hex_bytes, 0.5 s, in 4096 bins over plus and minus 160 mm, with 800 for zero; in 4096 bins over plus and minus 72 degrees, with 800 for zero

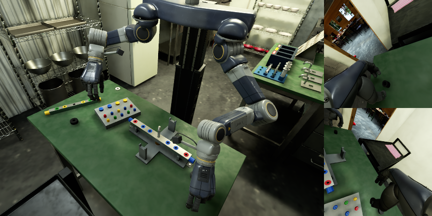R -251 470 637, 0 100 0, -14 0 -99, 44, tips 15 17 124, 24 76 126, 7 76 125, -10 40 66, -21 39 60. L 141 607 268, 0 100 1, 21 -1 98, 48, tips 15 -15 124, 24 -78 126, 6 -78 126, -10 -40 66, -22 -39 59. Base. Camera 1527, 4 64 77, 100 -6 0

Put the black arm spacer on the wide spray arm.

8008008008008008008B18008008008008008008008008008008008008008008007EA7D88A28027F97EB804800800800800800800800800800800800800800800800800800800
